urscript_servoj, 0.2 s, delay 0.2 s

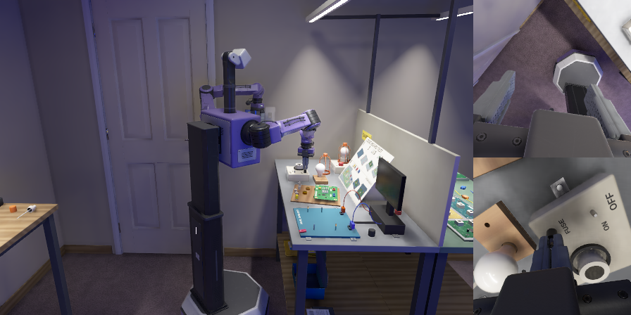R joints 102 7 54 70 94 75 -3, 565 -33 87, 0 0 -100, -57 82 0, 6. L joints 152 61 38 103 -28 -110 65, 471 351 324, 0 0 -100, 0 -100 0, 94. Torso joints 834. Base. Camera -794 -1435 731, 50 82 -29, 85 -53 -1
servoj([1.7797, 0.1249, 0.9463, 1.2150, 1.6428, 1.3108, -0.0572]) # right
rq_move(239) # right
servoj([2.6496, 1.0591, 0.6666, 1.7914, -0.4908, -1.9207, 1.1280]) # left
rq_move(0) # left
set_torso([0.834])
set_base([0.000, 0.000, 0.0000])

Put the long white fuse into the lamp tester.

servoj([1.7787, 0.1256, 0.9459, 1.2171, 1.6415, 1.3081, -0.0545]) # right
rq_move(144) # right
set_base([0.000, 0.000, -0.0002])
